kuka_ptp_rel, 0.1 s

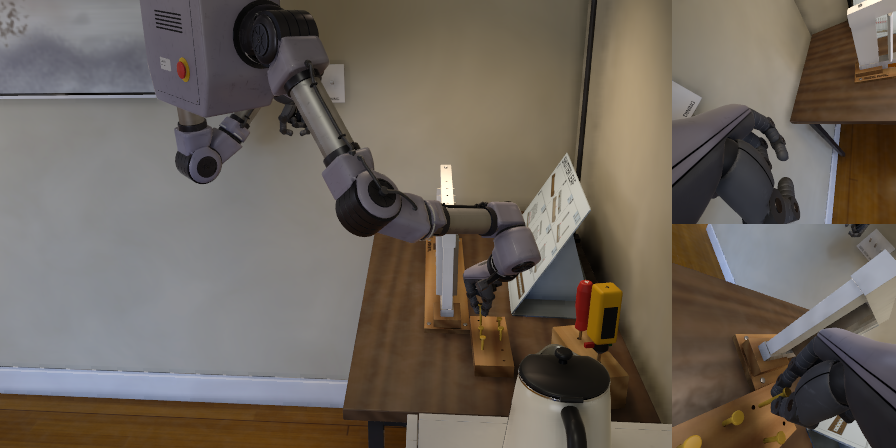R joints -4 41 79 87 -73 -106, 361 -433 76, 19 6 -98, 11 99 8, 0, tips 14 39 125, 21 53 126, 5 44 67, -12 41 60, -27 38 54. L joints -3 2 139 0 -106 0, 370 285 306, -12 5 -99, -99 0 12, 9, tips 15 -29 108, 22 -63 109, 5 -43 74, -11 -40 66, -27 -37 60. Torso joints 673. Base. Camera -700 -1418 853, 53 76 -37, 81 -59 -3

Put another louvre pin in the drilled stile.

R: PTP_REL {A1 -0.02, A2 0.08, A3 0.01, A4 0.07, A5 0.00, A6 -0.01}
L: PTP_REL {A1 0.02, A2 -0.09, A3 -0.02, A4 -0.07, A5 0.01, A6 -0.06}
L: GRIP(9.1)
